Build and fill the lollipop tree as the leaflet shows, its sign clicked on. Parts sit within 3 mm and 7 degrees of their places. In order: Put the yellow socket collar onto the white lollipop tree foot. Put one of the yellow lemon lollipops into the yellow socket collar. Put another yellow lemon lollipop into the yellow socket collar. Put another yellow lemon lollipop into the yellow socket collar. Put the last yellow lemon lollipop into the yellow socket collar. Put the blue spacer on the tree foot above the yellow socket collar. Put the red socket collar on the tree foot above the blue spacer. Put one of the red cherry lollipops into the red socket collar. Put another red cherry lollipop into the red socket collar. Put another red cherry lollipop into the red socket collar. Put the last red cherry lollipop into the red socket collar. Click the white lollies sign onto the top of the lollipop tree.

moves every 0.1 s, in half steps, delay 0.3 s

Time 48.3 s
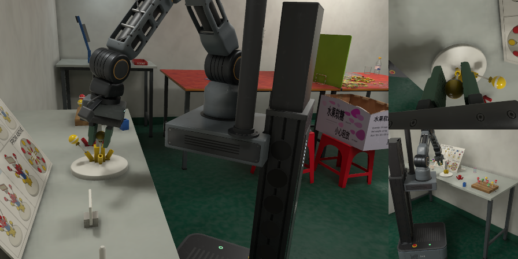C518 R443576440483598503402483496025e495470485

R498508506
R498510508
R500510506
R500510506
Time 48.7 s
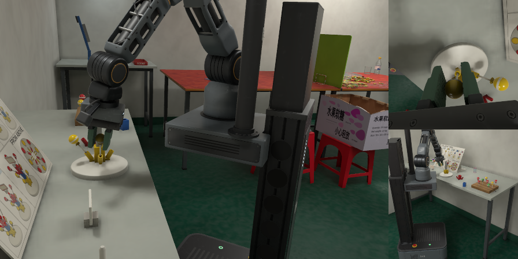C518 R442578441483598504401483496025e494471484

R498508506
R498508506
R498510504
R498510506
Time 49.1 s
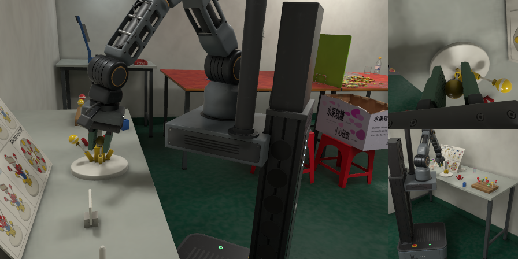C518 R442580443483598504401483496025e493472484

R498508506
hold
hold
hold
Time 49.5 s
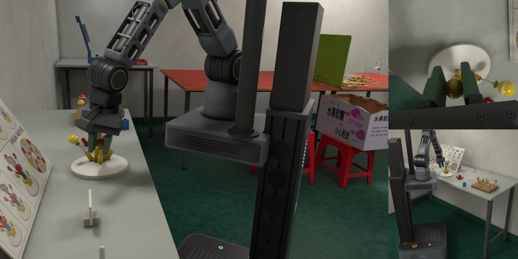C518 R442582444483598504401483496025e492473484

R500500500500500500516
hold
hold
hold
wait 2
